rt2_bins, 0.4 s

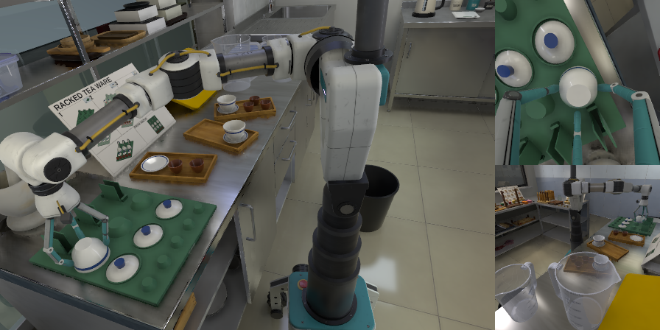R 662 171 891, 4 -3 -100, 96 28 3, 74, tips 0 -47 199, 44 26 199, -28 16 198. Base. Camera 147 618 1475, 13 -80 -59, -99 -10 -9

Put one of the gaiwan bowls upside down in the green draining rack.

0 128 128 128 128 128 128 124 128 120 128 134 131 128 118 134 128 128 128 128
